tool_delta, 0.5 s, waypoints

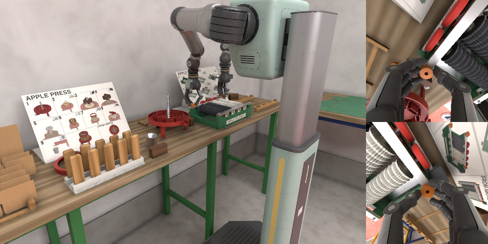R 276 387 1618, 1 100 0, -28 1 96, 24, tips 0 -20 145, 23 13 145, 0 22 147, -23 12 145. L 55 389 1404, -1 100 0, 97 1 -24, 25, tips 0 21 145, 23 -12 145, 0 -22 147, -23 -14 146. Base. Camera 499, 0 34 94, 100 1 0

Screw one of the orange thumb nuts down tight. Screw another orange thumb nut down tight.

R501500500500500525504t500498500i500502500m500502500r500502500 L499500500500500502511t500508500i500490501m500496500r500491501 B500501500
